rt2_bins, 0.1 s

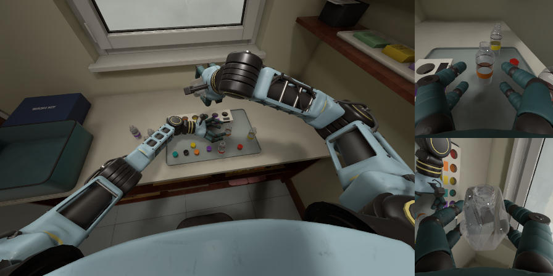R 520 -63 317, 77 19 -61, 59 16 79, 50, tips 19 -33 131, 19 33 131, -19 33 131, -19 -33 131. L 522 -135 55, -4 -96 -29, -100 4 0, 52, tips 19 34 131, 19 -34 131, -19 -34 131, -19 35 131. Base. Head -8 56. Camera 125 -11 603, 55 -8 -83, -14 -99 0

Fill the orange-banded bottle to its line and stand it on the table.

0 128 128 128 128 128 128 175 128 128 128 128 128 128 128 128 128 128 128 128 127 121 126 130 128 128 157 128 127 128 128 129 128 128 129 128 128 127 128 128 128 128 128 128
